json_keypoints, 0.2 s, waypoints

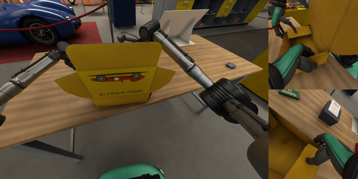R 593 -97 853, -35 3 -94, 93 9 -34, 64, tips 18 8 125, 21 87 126, 4 87 125, -13 87 122, -27 87 110. L 500 110 825, -55 -3 -83, 2 100 -5, 20, tips 15 -30 124, 21 -63 125, 4 -66 125, -12 -67 122, -28 -65 110. Base. Head -9 35. Camera 189 -13 1191, 64 -12 -76, -15 -99 4
{"right": {"points": [634.8, -101.4, 965.2, 553.9, -101.4, 867.1, 632.5, -93.4, 838.3], "thumb": [18.0, 7.7, 124.7], "index": [21.1, 86.6, 125.6], "middle": [4.3, 87.1, 125.2], "ring": [-12.6, 87.4, 121.6], "little": [-27.2, 86.6, 109.9]}, "left": {"points": [566.9, 113.9, 924.8, 500.6, 130.1, 824.1, 499.9, 90.5, 826.0], "thumb": [14.6, -29.9, 124.2], "index": [21.0, -63.1, 124.7], "middle": [3.8, -65.9, 124.6], "ring": [-12.3, -67.0, 121.5], "little": [-28.1, -65.2, 109.5]}, "base": [0.0, 0.0, 0.000], "head": [-0.150, 0.619]}

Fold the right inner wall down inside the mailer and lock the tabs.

{"right": {"points": [635.0, -101.8, 962.9, 554.3, -101.9, 864.7, 632.8, -93.8, 836.1], "thumb": [14.0, 7.7, 124.7], "index": [21.1, 86.8, 125.6], "middle": [4.4, 87.3, 125.3], "ring": [-12.6, 87.8, 121.7], "little": [-27.6, 89.0, 109.4]}, "left": {"points": [569.5, 123.3, 918.5, 499.9, 127.7, 820.1, 500.2, 104.1, 821.8], "thumb": [17.5, -41.1, 121.3], "index": [20.9, -59.8, 123.7], "middle": [3.7, -63.9, 124.6], "ring": [-12.0, -65.4, 120.6], "little": [-27.4, -64.5, 109.4]}, "base": [-0.1, 0.2, 0.001]}
